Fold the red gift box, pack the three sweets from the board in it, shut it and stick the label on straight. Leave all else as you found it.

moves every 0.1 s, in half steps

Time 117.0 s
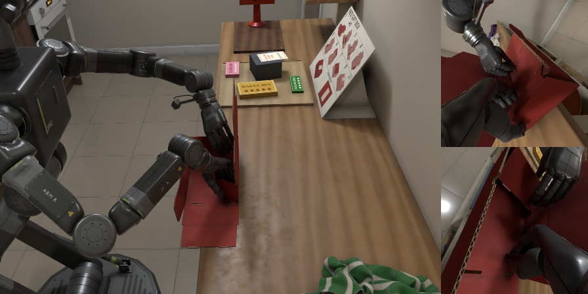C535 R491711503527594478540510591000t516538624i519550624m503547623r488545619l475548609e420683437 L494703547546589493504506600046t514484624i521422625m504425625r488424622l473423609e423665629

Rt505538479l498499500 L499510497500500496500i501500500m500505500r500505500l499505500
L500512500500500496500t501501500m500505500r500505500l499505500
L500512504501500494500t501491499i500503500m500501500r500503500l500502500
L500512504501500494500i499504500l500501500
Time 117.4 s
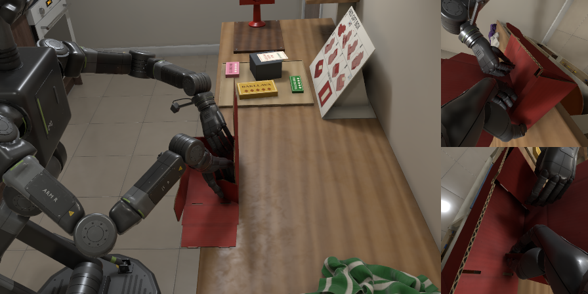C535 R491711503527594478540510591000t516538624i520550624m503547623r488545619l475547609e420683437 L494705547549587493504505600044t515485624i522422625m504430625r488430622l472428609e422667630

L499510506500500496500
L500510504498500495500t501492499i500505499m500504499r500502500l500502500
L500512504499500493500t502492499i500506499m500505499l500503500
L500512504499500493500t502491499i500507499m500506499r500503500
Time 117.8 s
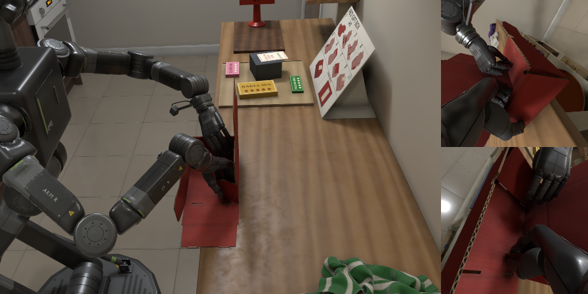C535 R491711503527594478540510591000t516538624i520550624m503547623r488545619l475547609e420683437 L494706548553585493504506600037t514480624i521425625m504430625r488431622l472429609e419668632

L502508505498500495500t501491499i500506500l500502500
L501502507497498494500t501490498i500506499m500505499r500502500l500502500
L500498509496498491500t501490498i500506499m500505499r500502500l500503500
L499498511496500491500t501490498i500507499m500506499r500503500l500503500
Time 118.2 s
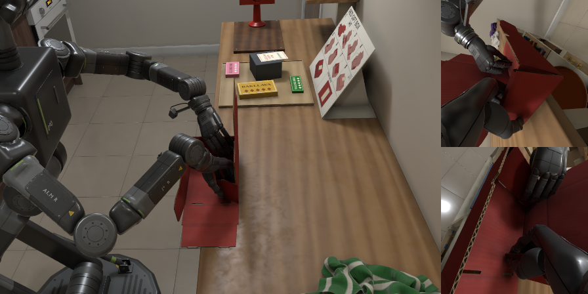C535 R491711503527594478540510591000t516538624i520550624m503547623r488545619l475547609e420683437 L494707550557582492503507600027t515474623i521430625m504433625r488434621l473431609e417669634

L500498512496500491500t501490498i500507499m500507498r500503500l500503500
L500496509495500493500t501491498i500507499m500508498r500503500l500503500
L500496509495498493500t501491498i500508498m500509497r500503500l500503500
L500496512495498493500t501491498i500507498m500509497r500503500l500503500
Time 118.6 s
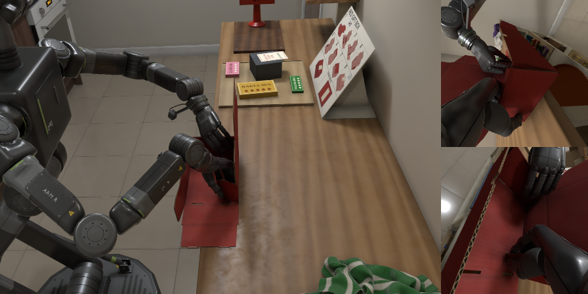C535 R491711503527594478540510591000t516538624i520550624m503547623r488545619l475547609e420683437 L493707552562578489504510599014t515466622i521436624m504437625r488437622l473436609e414670636

Lt500490498i500508499m500509497r500503500l500503500
L501498507499500497500t500490497i500509498m501511496r500504499
L502498505t500489497i500510498m501512496r500505498l500502500
Lt501487495i499511496m501513495r501506498l500503500
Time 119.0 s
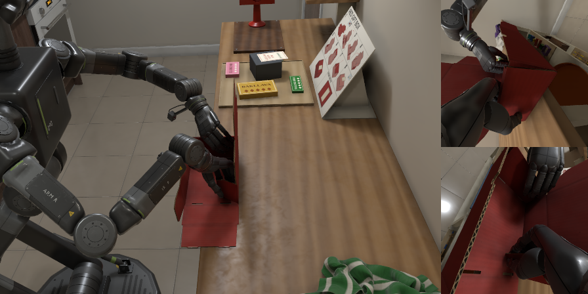C535 R491711503527594478540510591000t516538624i520550624m503547623r488545619l475547609e420683437 L493707552564576488504512599010t515463622i521438624m504438625r487438622l473438609e413670637

Lt501486495i499511497m500513495l500502500
Lt501484494m500513495l500502499
Lt501484494l501503499
Lt501482493i500508497m501511495r500504498
L503496504t501481493i500509497m501512495r500505498
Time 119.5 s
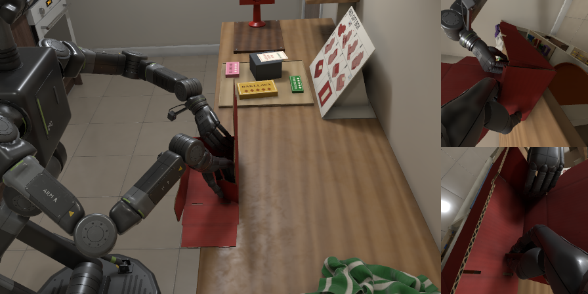C535 R491711503527594478540510591000t516538624i520550624m503547623r488545619l475547609e420683437 L493707552564576488505511599005t515462622i521443624m504442625r488440621l473439609e413670637

L504496502t501480492i500510497m501513495
L504494502t501479491i499511496m501514494
L504492500t501477490i499511496
Lt501475489i499512495m501515493
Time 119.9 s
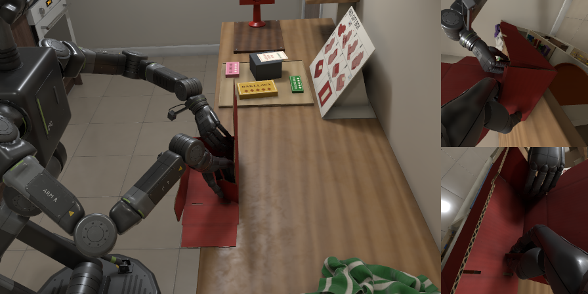C535 R491711503527594478540510591000t516538624i520550624m503547623r488545619l475547609e420683437 L493706552563577489504511599004t516462623i521444624m505443625r488441621l473439609e413670637

hold
Lt501473488i499513495m499515493r500505498
Lt502472487i499514495m499516492l500503499
Lt502471485i499514494
L504492502t502469485i500515494r501506498
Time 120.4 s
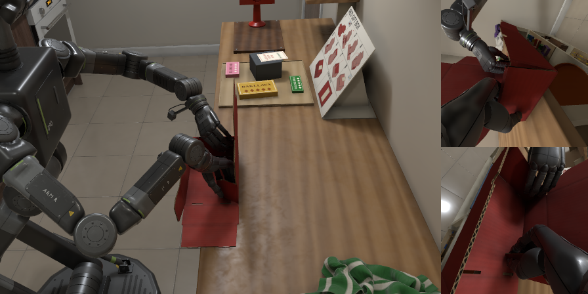C535 R491711503527594478540510591000t516538624i520550624m503547623r488545619l475547609e420683437 L493706552563577489504511599004t516462623i520444624m506443626r487441621l473439609e413670637

Lt502469484i500515493m499517491
Lt502468483m498517491
hold
Rt504536481i499481491m502494497 L502496501496498498500t501470485i497513494m497515492
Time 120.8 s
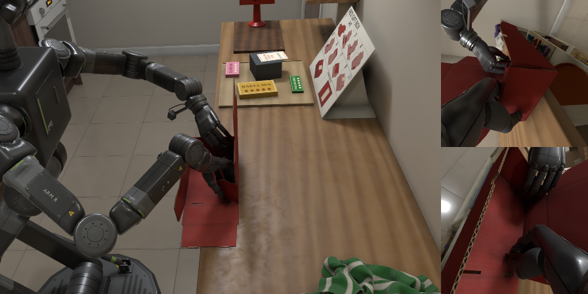C535 R491711503527594478540510591000t516538624i520550624m503547623r488545619l475547609e420683437 L493706552563577489504511599003t516462623i523444624m506443626r488441621l473439609e413670637

Rt503531485i499484493m502495498r500501501l498501500 L502500501492498493500t500476489i498510496m499513494r500505498
Rt502527488i500487494m502496498 L502508501488496489500t499479492i498508497
Rt502524490i499488495m501497499 L502516501490496490500t499482493i500507497m498513493r500504498l501502500
Rt501523491i498490496 L503522499493498496500t500484494i500505498m500513493
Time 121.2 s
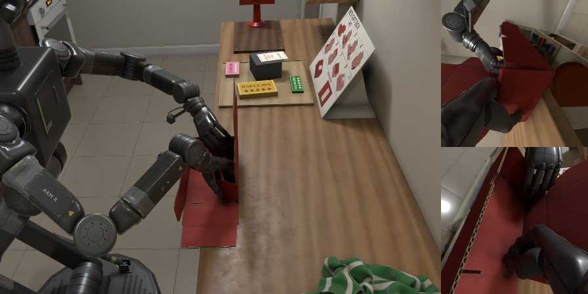C535 R491711503527594478540510591000t517536624i523549624m504547623r488546620l476547608e420683437 L493707552567573486504516599004t514463623i521445624m505443626r487441621l472438609e410672638

Rt501523491i497492496m500499499 L504530500t501485495i500503499m500512494
Rt503522492i500493497r500501500 L504538500t502486495
Rt502521492 L504544500t503486496i499502500m500511495r501503499
Rm500499500 L505546503t506483494i499505498m501506498r501501500l500502499
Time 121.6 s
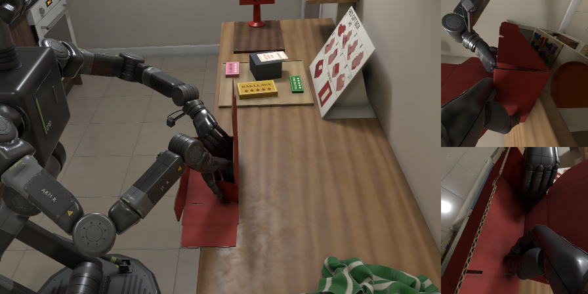C535 R491711503526594478540510591000t515535625i520548624m504547623r488546620l474548609e420683438 L493708552569571484504518598005t510464623i521445624m503444625r487441621l473438610e410673638

Rt502520493r500501501 L505544503t507484495
Ri500494498 Li500504498
L505542503t507484495l500501500
hold
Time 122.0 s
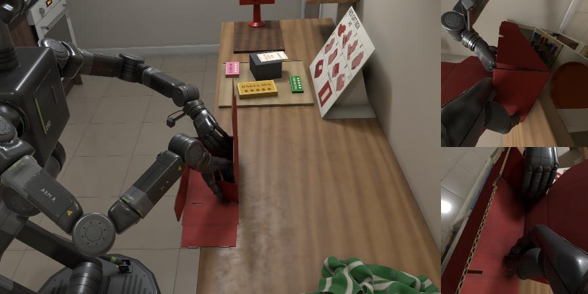C535 R491711503526594478540510591000t515534625i520548624m504547624r488547621l474548609e420683438 L493709552568572484503518598004t510464623i521446624m504444626r488441621l472438609e410673638

Rt502520493
hold
hold
hold
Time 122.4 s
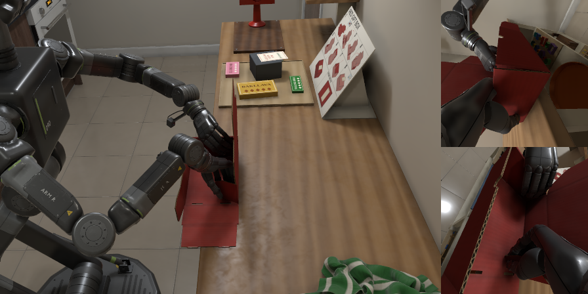C535 R491711503526594478540510591000t515534625i520548624m504547624r488547621l474548609e420683438 L493709552568572485503518598004t509464623i521446624m504444626r488441621l472438609e410673637

hold
R492526489496498507500t501510497i500497499 L505530503t504492498i500502500m500503499r500501500l500501500
R490512481496496507500t499500500i499500500m500499500l500501500 L505522503t500499500i500500501m500501500r500501500l500500501
R487498477t500499500i500500499m500501500r500501500 L505512503t500501500i500499500m500499500r500499500l500499500
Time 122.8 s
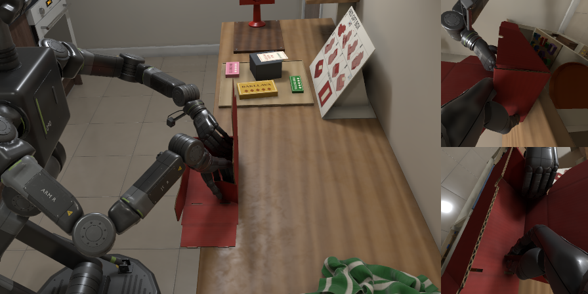C535 R490711502525594478539511592000t515534625i520549625m504547624r488547621l474548609e420683437 L493709552567573485503518598005t509464623i521445624m503443626r488440622l472437610e410673638

R490480476498496504500t500498500i500500499m500502499r500502500l500502500 L504502502t500502500i500498499m500498500r500498500l500498500
R489442483499492502500t500498500i501502500m500503500r500503500l500503500 L504492502t501502499i500498499m500498499r500497500l500498499
R486410488500490500500t500498500i500504501m500503500r500503500l500503500 L502480501503500495500t500503500i500497500m500497500r500497500l500497500
R476398489504500505500t501494499i500512501m500512501r500513500l498512501 L502470501519500494500t502509501i500490501m500489500r500492500l500492500
